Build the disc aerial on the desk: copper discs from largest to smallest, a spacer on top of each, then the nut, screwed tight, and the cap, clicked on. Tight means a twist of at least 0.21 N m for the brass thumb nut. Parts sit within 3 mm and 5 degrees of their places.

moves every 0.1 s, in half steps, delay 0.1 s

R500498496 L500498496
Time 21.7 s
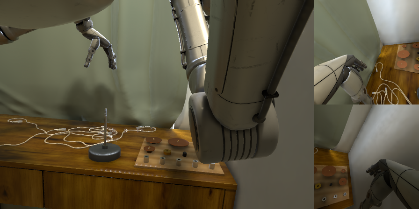C511 R548502395500600500569500573104t509490633i525612635m507613635r489613631e529516319 L444499461500600500432500427104t509510633i525388635m507387635r489387631e359486400

R500492498 L500492496
R500478498e500480502 L500478498e502482502
R500462496e500462500 L500462498e502464502
R500452496e500454502 L500450496e502454502
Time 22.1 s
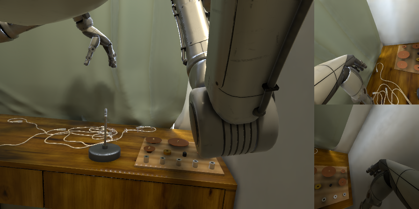C511 R548497395500600500569500573104t509490633i525612635m507613635r489613631e529512320 L444495461500600500432500427104t509510633i525388635m507387635r489387631e359482400

R500450496e501454506 L499448494e500454504
R500452496e501456506 L502450496e503456506
R500462498e500460500 L502460498e502462502
R502478498e499472492 L500478498e502474496
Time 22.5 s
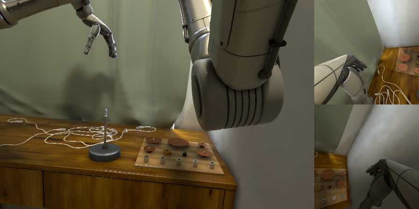C511 R548487395500600500569500573104t509490633i525612635m507613635r489613631e529502320 L444485461500600500432500427104t509510633i525388635m507387635r489387631e359472401

hold
L500498496
hold
hold
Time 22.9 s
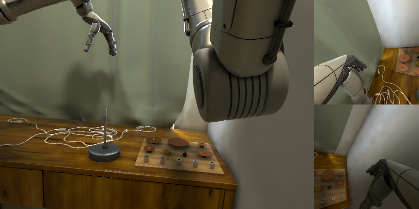C511 R548487395500600500569500573104t509490633i525612635m507613635r489613631e529501319 L444484461500600499432500427104t509510633i525388635m507387635r489387631e359471400

hold
Li499500500m500502500
Li497500500m499521498r499511501
Li494500500m498547484r499545493
Li493500500m500557458r500563468
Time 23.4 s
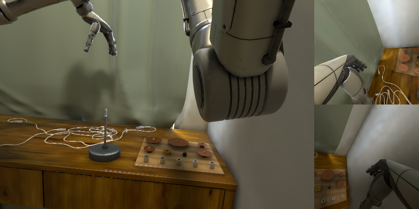C511 R548487395500600500569500573104t509490633i525612635m507613635r489613631e529501319 L444484461500600500432500427099t509510633i523388635m506402634r488395632e359471400

Lm501540454r501552444
Lm502516468r502523451
R500498496
Lm500501493r500500492
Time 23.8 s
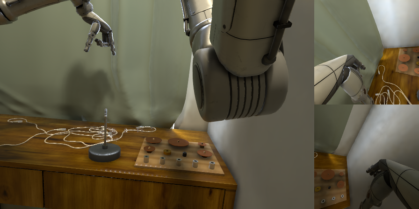C511 R548487395500600500569500573104t509490633i525612635m507613635r489613631e529501319 L444484461500600500432500427073t509510633i517389635m506452586r489457576e359471400

Lt500498501i499501500
L510506495500502500500t500495501i499503501
L524522496498504498500t500490502i500508502m500500497r500500498
L542542496496508496500t500498500i500499499m501500500r500500499
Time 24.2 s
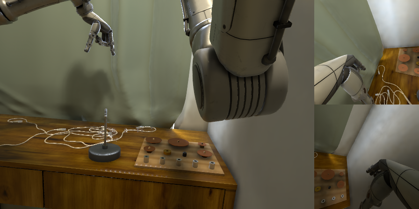C511 R548487395500600500569500573104t509490633i525612635m507613635r489613631e529501319 L445486461500600499431499428068t509507634i516393636m506453580r489457572e360472400

L560562494494512497500t499494502i500507502m500500499r500500499
L572574493492514497500t499505499i500495499m500500501r500500501
L576578493491514495500t499503499i500500501
L575578491493514493500i500495499
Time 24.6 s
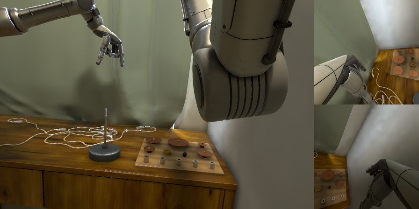C511 R548487395500600500569500573104t509490633i525612635m507613635r489613631e529501319 L459500460502600493425497434064t510504635i516394636m507453580r489457571e370480403

L575580491493516495500i500497499
L576580493491516495500
L576578493491514493500e567542504
L576578493493514493500e568540502
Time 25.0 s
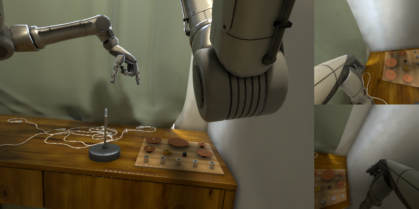C511 R548487395500600500569500573104t509490633i525612635m507613635r489613631e529501319 L475518459505599486417496444068t509507634i516391635m507453580r489457572e382488405

L578576493493516495500e571534506
L580572493491516495500
L584568492491516493500
L588564494491518493500
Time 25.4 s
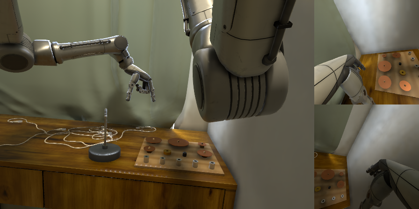C511 R548487395500600500569500573104t509490633i525612635m507613635r489613631e529501319 L493535458506597478411495454069t509507634i516391635m507453580r489457572e398494407

L594558493491518493500
L596552493491516493500
L598548491491518493500
L596548493491518493500
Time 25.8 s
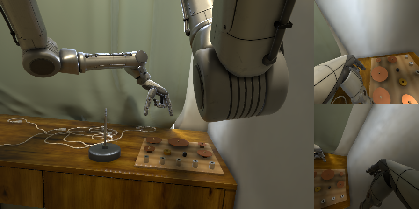C511 R548487395500600500569500573104t509490633i525612635m507613635r489613631e529501319 L513548457507595470406497467069t509507634i516391635m507453580r489457572e419495411

L588552494491516495500
L562552494494512497500
L530548495
L508534495
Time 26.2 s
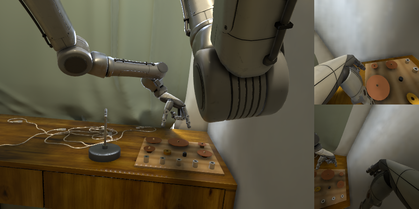C511 R548487395500600500569500573104t509490633i525612635m507613635r489613631e529501319 L529560456506593463402498478069t509507634i516391635m507453580r489457572e439492413

hold
hold
hold
hold
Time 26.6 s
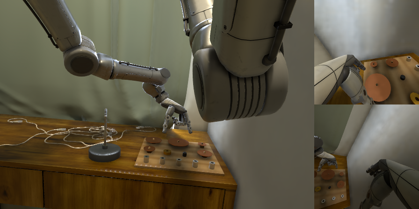C511 R548486395500600500569500573104t509490633i525612635m507613635r489613631e528501319 L529563455507593463402498478069t509507634i516391635m507453580r489457572e440492412

hold
hold
L500494496
hold
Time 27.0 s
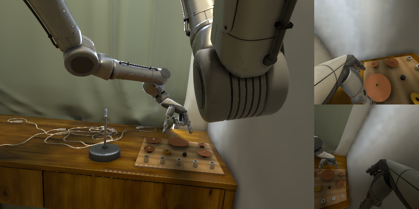C511 R548487395500600500569500573104t509490633i525612635m507613635r489613631e529501319 L529563455507593463403498478069t509507634i516391635m507453580r489457572e440492412

hold
hold
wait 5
L503504486
L504512474
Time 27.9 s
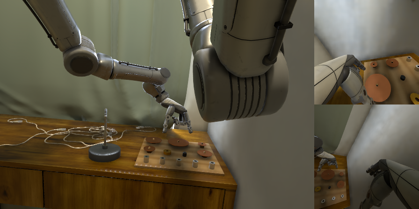C511 R548487395500600500569500573104t509490633i525612635m507613635r489613631e529501319 L530563455507593464403498478069t509507634i516391635m507453580r489457572e440493412

L503518466500500498500
L503522464
L504524474
L501524484
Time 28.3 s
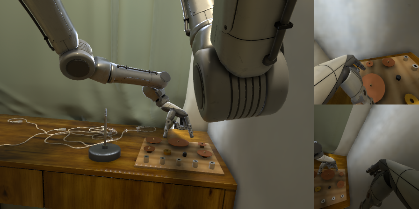C511 R548487395500600500569500573104t509490633i525612635m507613635r489613631e529501319 L530568449508593463402499478069t509507634i516391635m507453580r489457572e439496408

L499520494
L500518496
hold
L500500496
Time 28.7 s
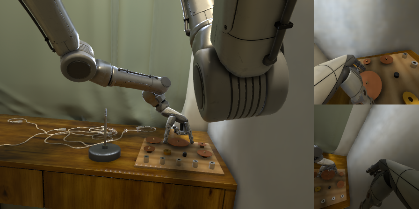C511 R548487395500600500569500573104t509490633i525612635m507613635r489613631e529501319 L531572448508593463402499478069t509507634i516391635m507453580r489457572e441497407

hold
Lt500498500i500503500
L500498498t501495500i500506500
Lt501495500i500506500
Lt501495500i500506500
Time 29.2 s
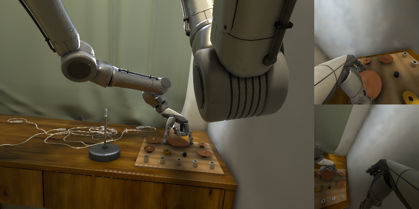C511 R548487395500600500569500573104t509490633i525612635m507613635r489613631e529501319 L531573448508593463403499478062t510503634i516396635m507453580r489457572e441497407

Lt501495500i500506500
Lt500498500i500506500
Lt500496501i500504501
Lt500491501i500507501m500500498r500500498
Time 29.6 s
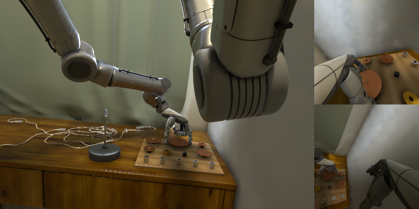C511 R548487395500600500569500573104t509490633i525612635m507613635r489613631e529501319 L531573448508593463403499478058t510501633i516401635m507453580r489457572e441497407

Lt501485501i501511501m500500496r500500497
Lt500486501r500500497
Lt500487501i500513501m500500497r500500497
L500490498t500488501m500500497r500500497
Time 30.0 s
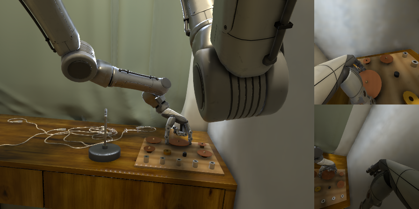C511 R548487395500600500569500573104t509490633i525612635m507613635r489613631e529501319 L531573448508593463403499478056t510499634i517401635m507453576r489457568e441497407

L500482498t500488501m500500497r500500497
L500472496t500487501m500500497r500499497
L498466496t500487501i501512501m500500497r500499497
L498464496t500487501m500500497r500499497
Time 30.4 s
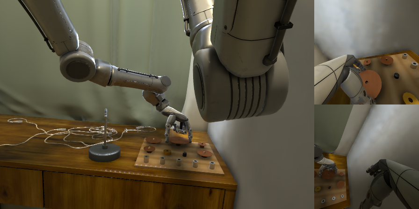C511 R548487395500600500569500573104t509490633i525612635m507613635r489613631e529501319 L531569448508593463403499478056t510500634i516401636m507453573r489456564e438497407

L500466498t500487501m500500497r500499497
L500480498t500487500m500499497
L500492496t500487500r500499498
Lt500488500r500498499
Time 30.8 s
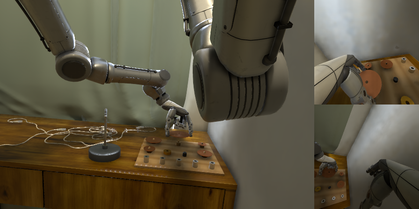C511 R548487395500600500569500573104t509490633i525612635m507613635r489613631e529501319 L530564448508593463403499478056t510499634i516401636m507452569r489455561e436497408

Lt500488501
L498494496t500488501
L489484493500504500500t500488501
L475468486500510500500t500487501
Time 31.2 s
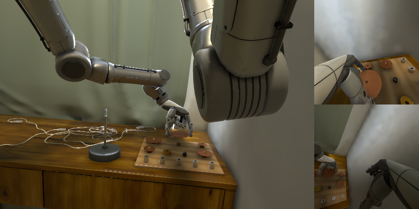C511 R548487395500600500569500573104t509490633i525612635m507613635r489613631e529501319 L530563447507593463402499478057t510499634i516401636m507452568r489453560e435497408

L456448480500516500500t500487501
L443432473500520500500t500487501
L437426470500522500500t500487501
L435422468498524500500t500487501
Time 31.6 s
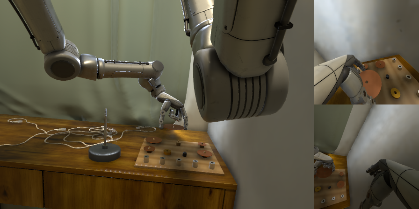C511 R548487395500600500569500573104t509490633i525612635m507613635r489613631e528501319 L520552443503593463400499490057t510499634i516401636m507452568r489453560e421496410

L435422468498526502500t500487501
L433426468498526502500t500487500
L426432465498526500500t500487500
L420442461498526500500t500488500
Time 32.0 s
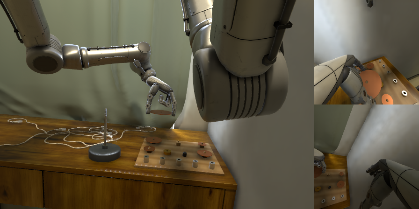C511 R548487395500600500569500573104t509490633i525612635m507613635r489613631e529501319 L505536437496593464400499508057t510499634i517401636m507452568r489453560e406491413

L414456460498524500500t500488501
L408470458496522502500t500488501
L406486456496520502500t500488501
L405494455498520500500t500487501
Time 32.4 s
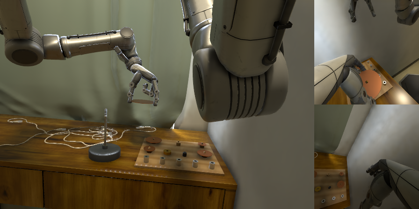C511 R548487395500600500569500573104t509490633i525612635m507613635r489613631e529501319 L486528428490593465403499525057t510499634i517401636m507452568r489453560e389486411

L405498455498520500500t500487501
L412500458498518502500t500487501
L429500466498516502500t500487501e454486478
L450504477498512500500t500487501e470494483
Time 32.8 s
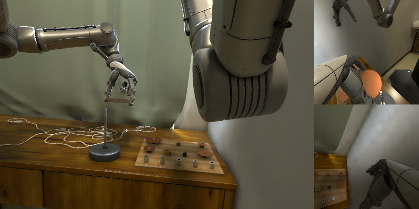C511 R548487395500600500569500573104t509490633i525612635m507613635r489613631e529501319 L466528420485593467407499538057t510499634i517401636m507452568r489453560e375482406

L472512484t500487501
L485518491500502502500t500487500
L493520495500502502500t500487500
L498518496t500487501
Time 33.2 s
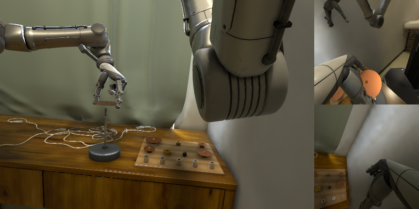C511 R548487395500600500569500573104t509490633i525612635m507613635r489613631e529501319 L461531417484593467409499542057t510499634i517401636m507452568r489453560e372482403

L500510496t500488501
Lt500488501
Lt500487501
Lt500487501
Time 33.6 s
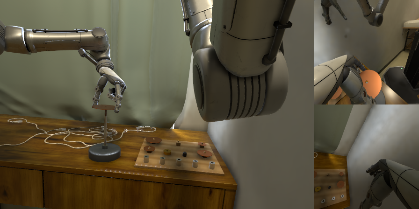C511 R548487395500600500569500573104t509490633i525612635m507613635r489613631e529501319 L460533417483593467409499542057t510499634i517401636m507452568r489453560e372482403

Lt500487501
Lt500487501
Lt500487500
Lt500487500
Lt500487500
Lt500488501
L502500498t500488501
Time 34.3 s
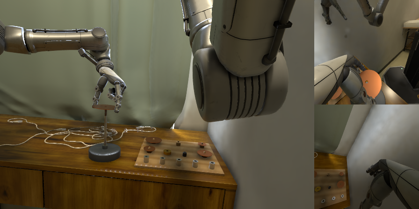C511 R548487395500600500569500573104t509490633i525612635m507613635r489613631e529501319 L460533417483593467409499542057t510499634i517401636m507452568r489453560e372482403

L502502498t500488501
L502504498t500487501
L500506496t500487501
Lt500487501
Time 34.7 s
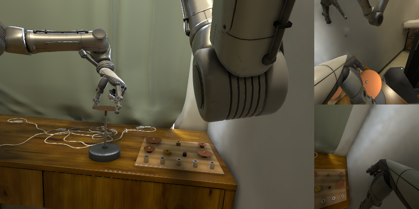C511 R548487395500600500569500573104t509490633i525612635m507613635r489613631e529501319 L461535417483593467409499542057t510499634i517401636m507452568r489453560e373483403

Lt500487501
Lt500487501
Lt500487501
L502498498t500487501
L502506498t500487500
L500516498t500487500
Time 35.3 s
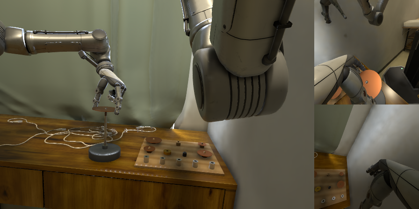C511 R548487395500600500569500573104t509490633i525612635m507613635r489613631e529501319 L461535417483593467409499542057t510499634i517401636m507452568r489453560e373483403

L500522498t500487500
L500524496t500487501
L500520496t500487501
L500514498t500487501
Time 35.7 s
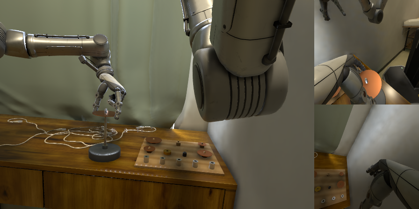C511 R548487395500600500569500573104t509490633i525612635m507613635r489613631e529501319 L461541417483593467409499542057t510499634i517401636m507452568r489453560e374485401

L500506498t500487501
Lt500487501
Lt500487501
Lt500487501
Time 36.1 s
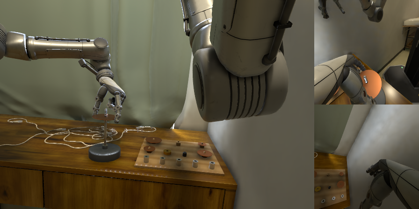C511 R548487395500600500569500573104t509490633i525612635m507613635r489613631e529501319 L461542417483593467409499542057t510499634i517401636m507452568r489453560e374486401

L502500498t500487501
L502516498t500487501
L500536498t500487500
L500560496t500487500
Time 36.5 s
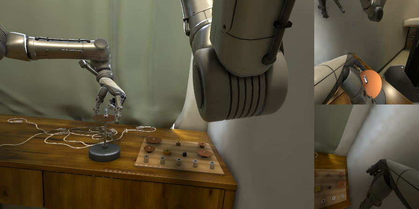C511 R548487395500600500569500573104t509490633i525612635m507613635r489613631e529501319 L461545417483593467409499542057t510499634i517401636m507452568r489453560e376487400

L502576496t500487501
L502580498t500487501
L502572498t500487501i500512500
L500552498t500487501i500511500
